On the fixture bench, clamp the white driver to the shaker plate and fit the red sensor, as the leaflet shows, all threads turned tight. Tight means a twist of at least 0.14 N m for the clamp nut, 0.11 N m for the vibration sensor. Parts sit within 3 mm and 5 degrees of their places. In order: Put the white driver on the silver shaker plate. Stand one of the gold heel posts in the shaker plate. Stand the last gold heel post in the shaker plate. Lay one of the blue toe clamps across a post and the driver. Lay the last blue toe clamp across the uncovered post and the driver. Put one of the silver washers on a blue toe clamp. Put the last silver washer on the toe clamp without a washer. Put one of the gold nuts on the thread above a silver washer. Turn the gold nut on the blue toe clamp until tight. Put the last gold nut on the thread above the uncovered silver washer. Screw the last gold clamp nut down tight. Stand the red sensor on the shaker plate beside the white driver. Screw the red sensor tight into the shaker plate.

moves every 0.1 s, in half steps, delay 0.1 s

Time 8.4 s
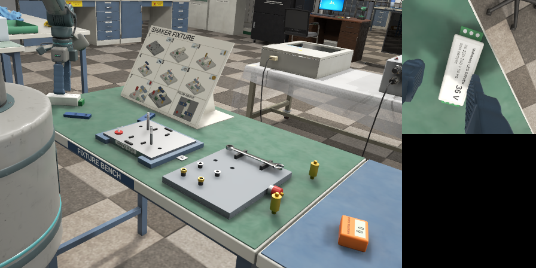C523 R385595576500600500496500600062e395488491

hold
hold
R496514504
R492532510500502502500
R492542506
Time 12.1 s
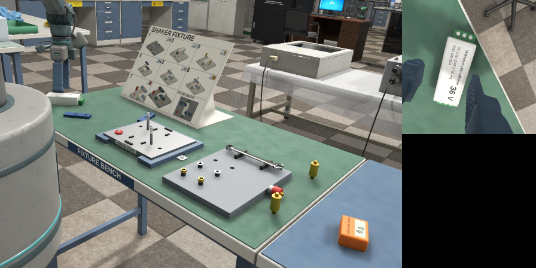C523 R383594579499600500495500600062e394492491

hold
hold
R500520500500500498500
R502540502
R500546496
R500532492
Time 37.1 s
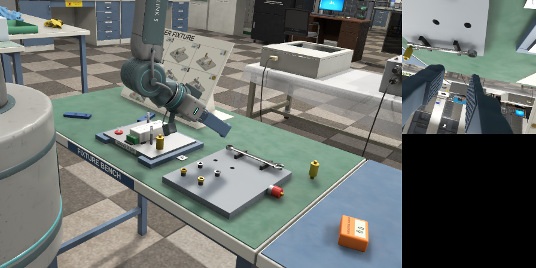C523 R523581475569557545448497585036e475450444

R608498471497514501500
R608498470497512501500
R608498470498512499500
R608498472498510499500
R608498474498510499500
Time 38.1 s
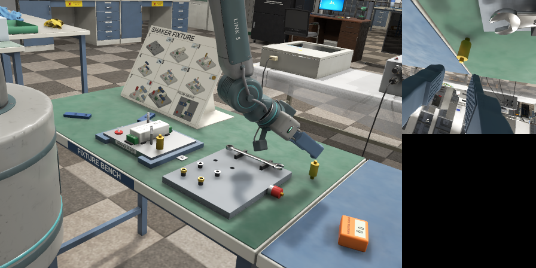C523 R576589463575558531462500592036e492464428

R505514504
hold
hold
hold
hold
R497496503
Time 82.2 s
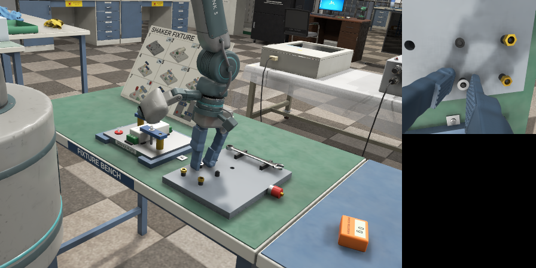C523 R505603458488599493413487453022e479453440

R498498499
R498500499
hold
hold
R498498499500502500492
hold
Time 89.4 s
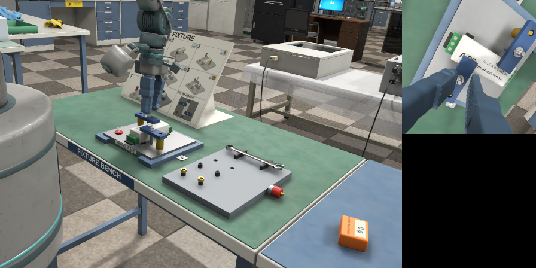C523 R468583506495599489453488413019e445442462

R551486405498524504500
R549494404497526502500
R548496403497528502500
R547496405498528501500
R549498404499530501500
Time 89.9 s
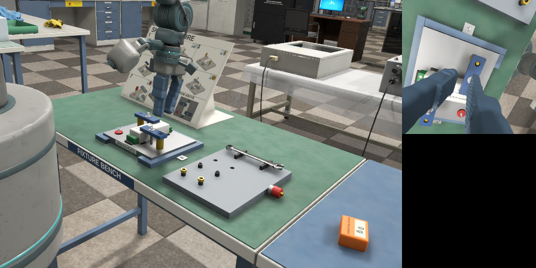C523 R482581480489599490433486428019e456436448

R548498403497530500500
R549498406498530499500
R548498407498530499500
R549498406499532497500
R549500406499532497500
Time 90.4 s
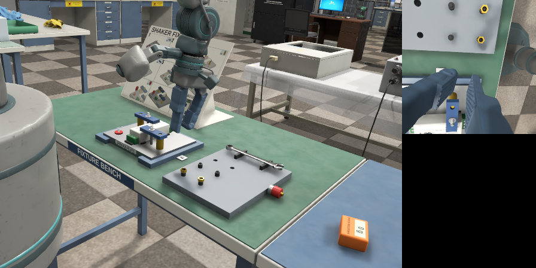C523 R495581456487599493415485449019e467434434

R546506407499532497500
R543520414498528499500
R529546438497520503500
R514562469496512505500
R503546490
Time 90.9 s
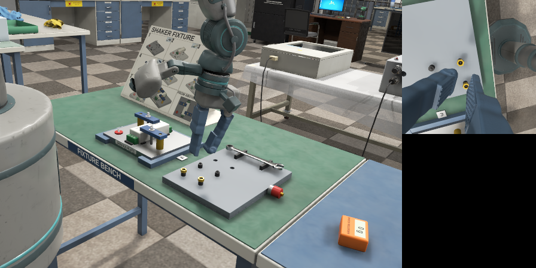C523 R504588438484599496407484468019e479440424

R499516498
R496498499
hold
hold
hold
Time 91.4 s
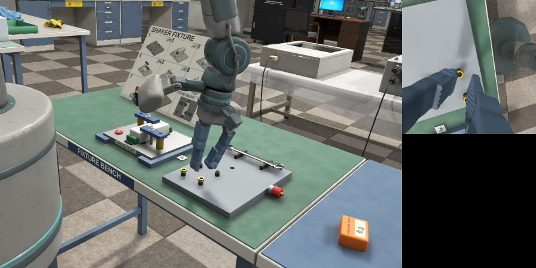C523 R505592437484599495406483469019e480442424

R498498501
R495498503
hold
hold
hold
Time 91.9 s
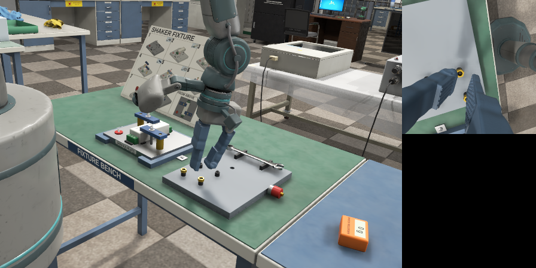C523 R505592438484599495406483469019e480442425

R498518500
R500538498
R500546498
R500536500
R498522501
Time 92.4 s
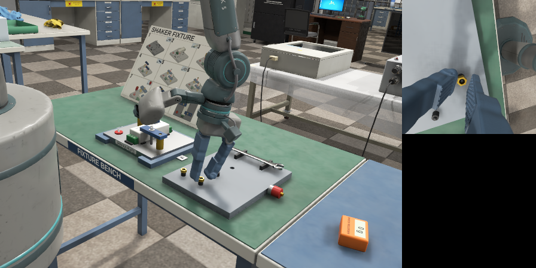C523 R505600437484599495407483469019e484449426

R498510501
R500502500
hold
hold
R498498501500500500493
hold
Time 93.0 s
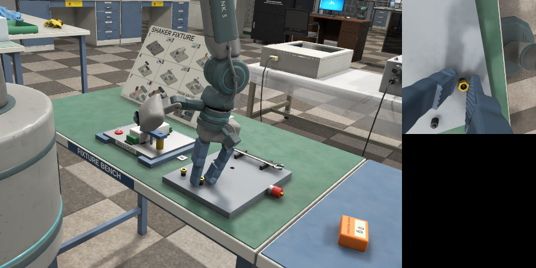C523 R505602438484599495406483469019e485450427

hold
R498498500500500500497
hold
hold
R498496500500500500496
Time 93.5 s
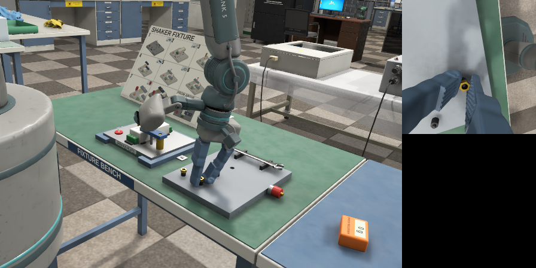C523 R505602438483598495407483469013e485450427

R498492500500500500508
R498488500
R495482503
R490460516500500498500
R482442535500502498500
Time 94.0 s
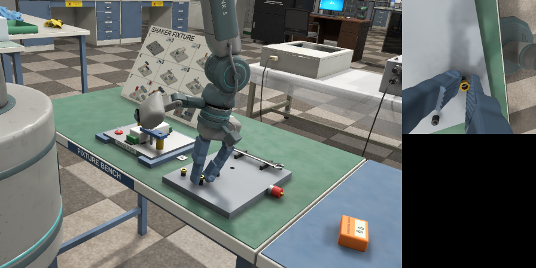C523 R505600438484599495407483469013e483447427

R466444564500512498500
R455462586500522500500
R451474598500530502500
R452480598500534502500
R452482594502538502500
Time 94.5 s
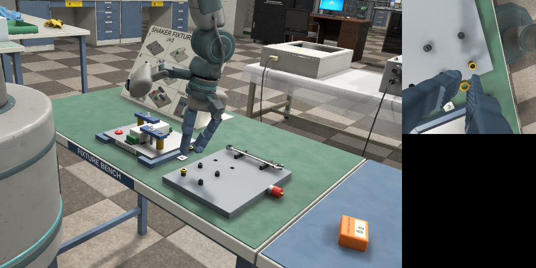C523 R496589457484599497402484485013e471440437

R453482592502538504500
R453480596504536504500
R452484598504534504500
R457496589503524504500
R464510572503514503500
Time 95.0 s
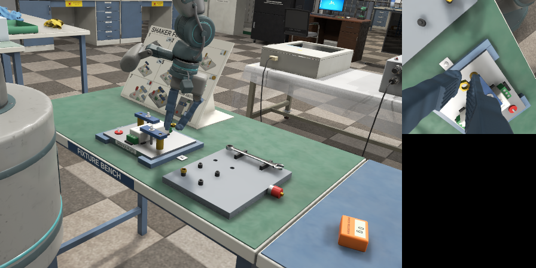C523 R484585482482598503403481516013e462440448

R478512541503506503500
hold
hold
R501498497
R497498499
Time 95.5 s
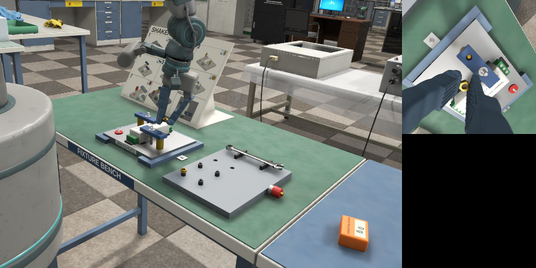C523 R480587489480598505404479520013e461442451

R486500496
R470502491
R463502489
R463502489
R470502491
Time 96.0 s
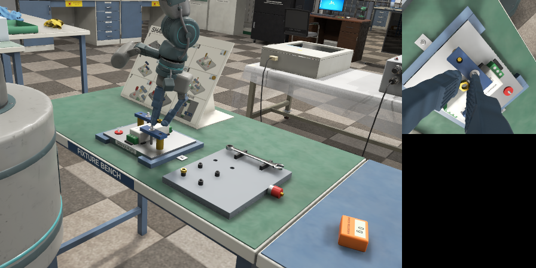C523 R475588488480598505404480520013e458440451

R479502494
R491504497
R497504497
R499502498
hold
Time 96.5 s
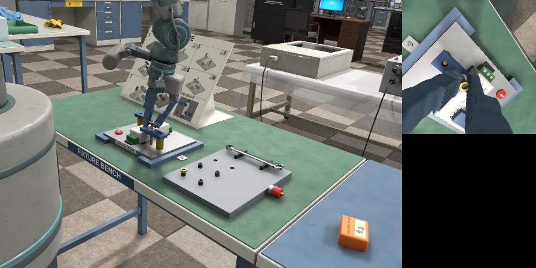C523 R471589487480598505404479520013e457441452

hold
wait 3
R501496496
hold
R499498496
hold
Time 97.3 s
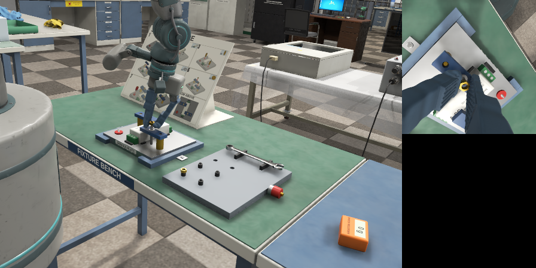C523 R471589487480598505404479520013e458440452

hold
R499502498
R499504498
R499506498
R499506498
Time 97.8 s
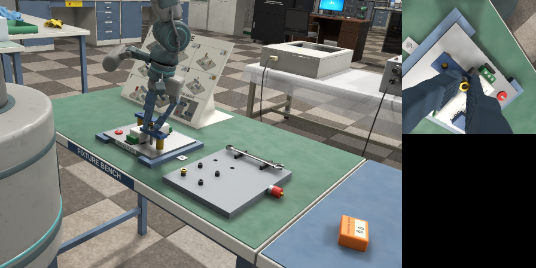C523 R471590487480598505404479520013e458441452

hold
hold
hold
R499498498500500500510
R499498498500500500508
hold
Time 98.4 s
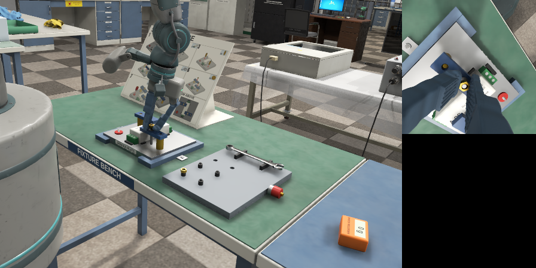C523 R471591487480598505404479520017e458442453

hold
hold
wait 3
R493492479499500496500
R488488464498500492500
R496488468
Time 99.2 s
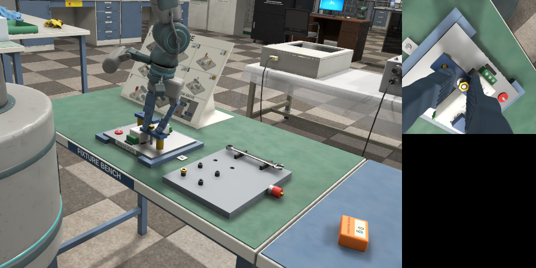C523 R470590484482598504404482520021e457440451

R507494489
R516498533
R516500566
R511500564
R499500523
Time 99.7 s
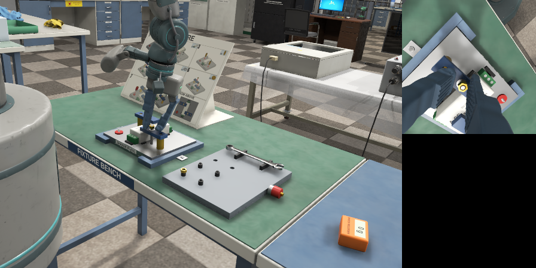C523 R473590491483598503404482520021e456442454

R485498463
R481496429
R493496442
R507498481
R517498535
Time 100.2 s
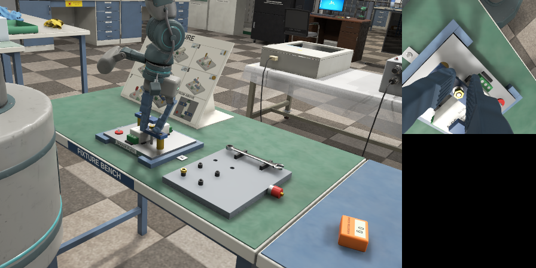C523 R471590482483598504404483520021e457439451

R516498566
R511498564
R499498523
R485498465
R481496429
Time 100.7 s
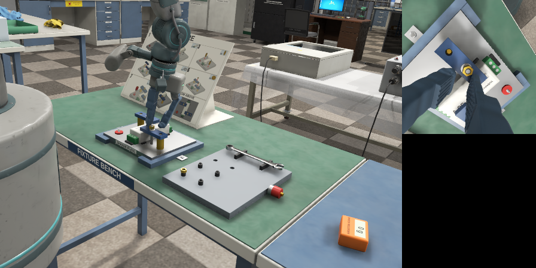C523 R471590489483598503404483520021e456441454

R493496442
R506498479
R517500535
R516500566
R511498564
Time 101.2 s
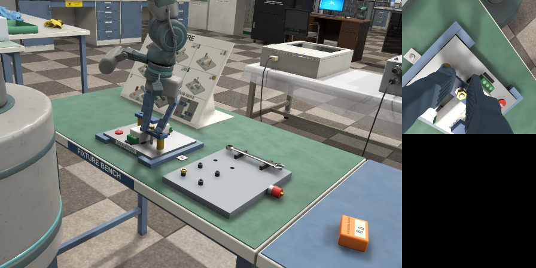C523 R471590486482598504404482520021e457441453

R499498523
R485498465
R481496430
R493496442
R506498479
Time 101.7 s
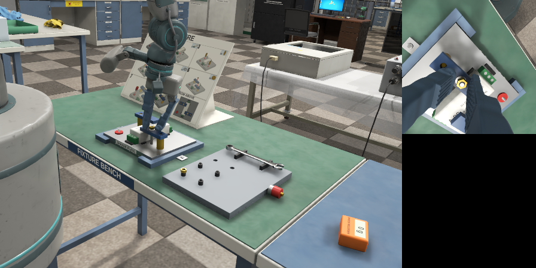C523 R470590482483598504404483520021e457439451

R517500535
R516500568
R511498564
R498498521
R485498463
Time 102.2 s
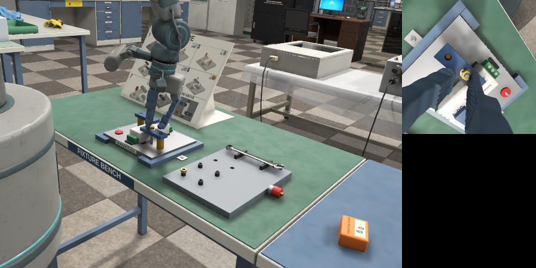C523 R473590492483598503404482520021e456442455

R481496430
R493496442
R507498481
R517500535
R516500566
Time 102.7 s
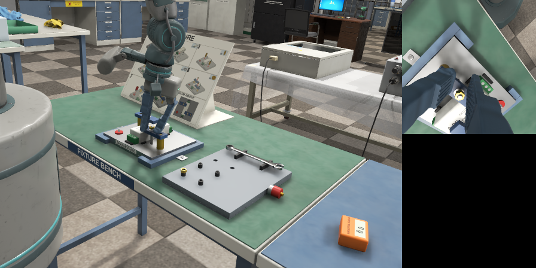C523 R471590482483598504404482520021e457440452

R510498562
R499498525
R488498483
R487496464
R493496471
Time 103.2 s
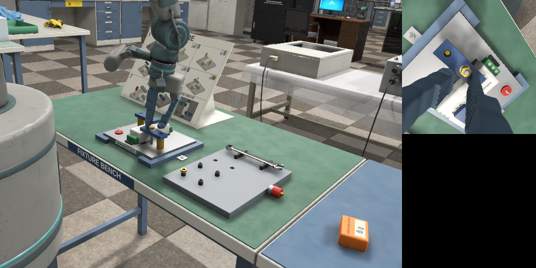C523 R471590488483598504404483520021e456441453

hold
hold
hold
R494498479
R493498462
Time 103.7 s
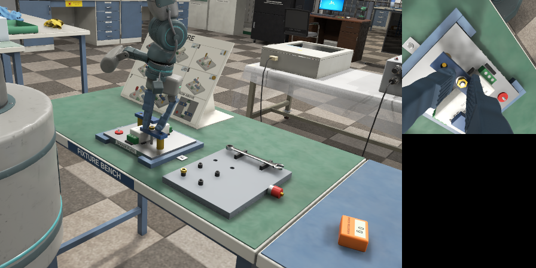C523 R471590486483598504404483520021e456440452

R498498467
R508498491
R517498535
R516498566
R513498563
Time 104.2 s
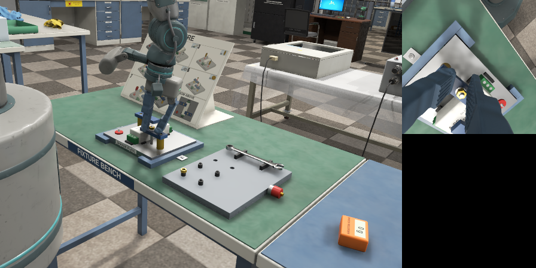C523 R472590488482598504404482520021e457442453

R499500523
R485498465
R481496429
R492496440
R506498479
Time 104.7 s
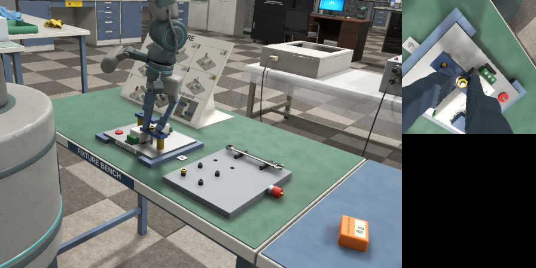C523 R470590482483598504404483520021e457439451

R517498535
R516498568498500501500
R511498564
R499500523
R485498465
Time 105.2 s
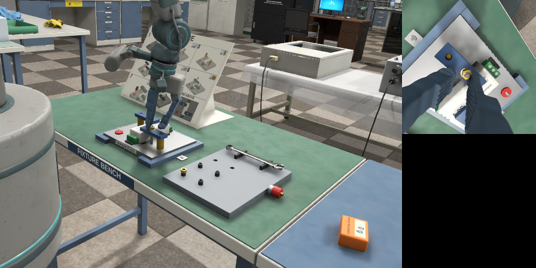C523 R473590492483598503404482520021e456443455

R481496430
R493496442
R506498479
R517500535
R516500566
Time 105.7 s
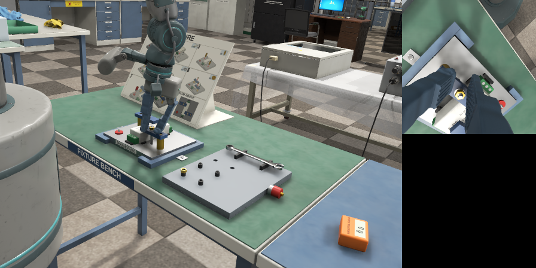C523 R471590484482598503404482520021e458440452

R511498564
R500498527
R489498484
R489496464
R493496469
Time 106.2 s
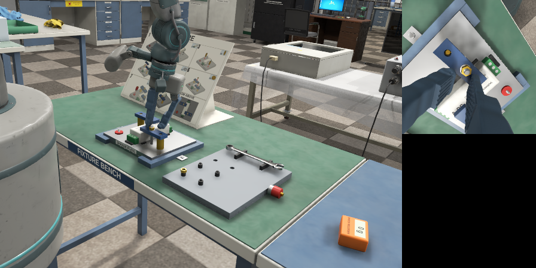C523 R471590490483598503404482520021e456441454

hold
hold
hold
R499494498502494514500
R501490498504486528495
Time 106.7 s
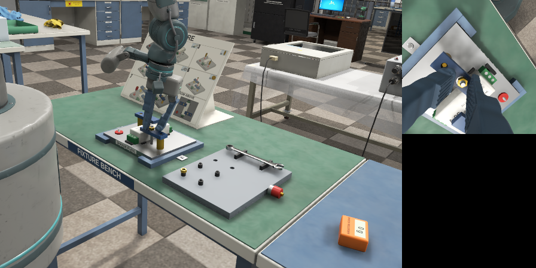C523 R471590487482598503404482520021e458441453

R503492497507482536500
R501496498506484536500
R499498498502490522500
R499498498500496508500
hold
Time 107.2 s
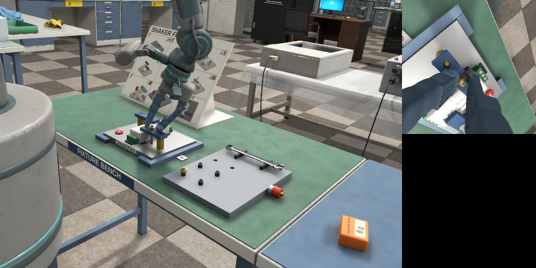C523 R472589487458591503410458507016e466448451

R497498497500500500496
hold
hold
R500502500
R498506499
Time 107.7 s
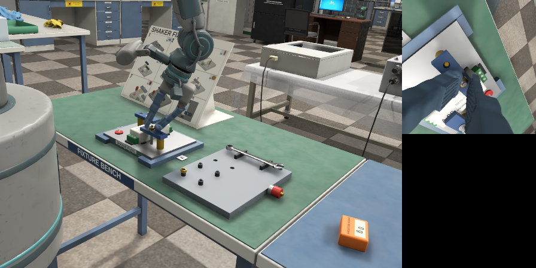C523 R472589487458591503410458507012e466448452

R498508499
R496510499
R496510499
R496514499
R496514499
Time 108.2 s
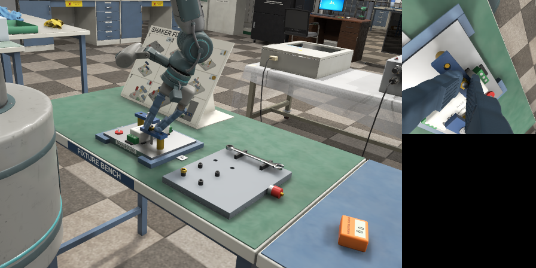C523 R471591487458591503410458507011e467449452

R496514499500500500496
hold
R496514499501500502500
R496514499501500502496
R496514499500502500500
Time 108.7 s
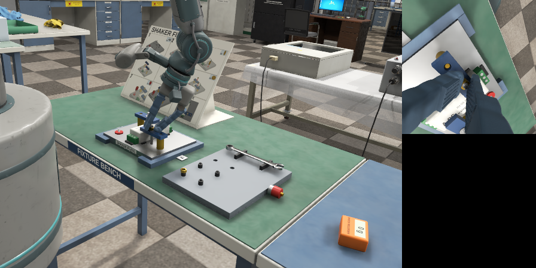C523 R471591487458591503409458507010e467450452

R496514499500514500500
R496514501500528500500
R496514501500536500500
R496514501498538501500
R496514502498540501500
